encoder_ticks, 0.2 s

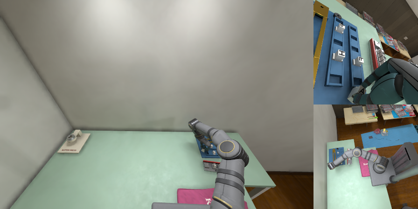R joints 36 74 50 67 104 -94 -31, 510 -162 847, 0 0 -100, -62 -79 0, 4, tips 13 28 105, 13 53 106, 5 37 62. Torso joints 588. Base. Camera 28 161 1577, 81 3 -58, 3 -100 0
2453,2888,2616,2811,3230,981,1701,4,13,28,105,13,53,106,5,37,62,588,0,0,2048

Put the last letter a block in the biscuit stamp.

2489,2828,2630,2910,3206,1014,1714,0,14,35,103,14,46,103,5,37,60,588,0,0,2048
